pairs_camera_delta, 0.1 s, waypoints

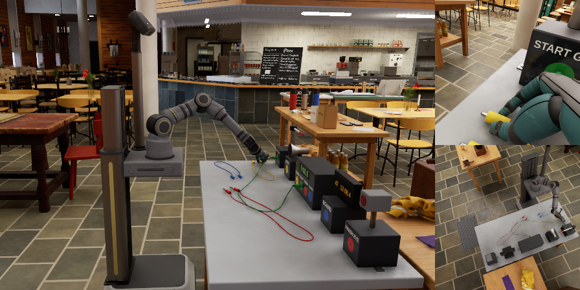R 243 93 2118, -10 66 74, 99 -2 15, 2, tips 14 29 104, 13 51 105, 6 37 55. Base. Camera 588, 2 -97 -23

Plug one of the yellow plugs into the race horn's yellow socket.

position x=+0 y=+1 z=+0 grip=-2 thumb thumb_x=+0 thumb_y=+9 thumb_z=-2 index index_x=+1 index_y=-7 index_z=-3 middle middle_x=+0 middle_y=+0 middle_z=-1 | base forward=+0 left=+1 turn_left=+0.0
